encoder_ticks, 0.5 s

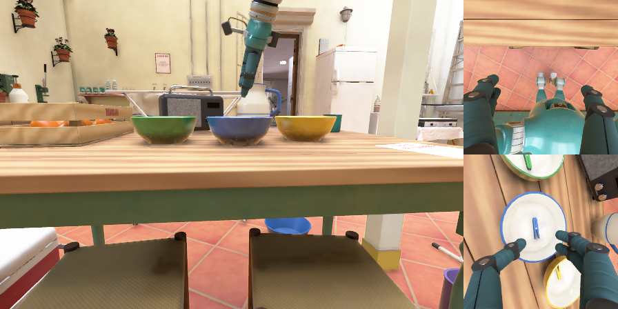R joints 143 42 -95 53 105 -67 47, 761 -55 151, 44 18 -88, 89 -14 43, 46, tips 0 -32 146, 12 31 147, -12 31 146. L joints 169 63 -84 87 -47 115 -21, 421 125 348, 0 0 -100, 0 -100 0, 126, tips 0 75 145, 12 -74 147, -12 -74 147. Torso joints 264. Camera 177 -3 83, 98 -3 -18, -3 -100 0
3675,2529,964,2647,3237,1290,2578,46,0,-32,146,12,31,147,-12,31,146,3976,2765,1097,3033,1509,3356,1806,126,0,75,145,12,-74,147,-12,-74,147,264

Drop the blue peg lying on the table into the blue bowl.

done
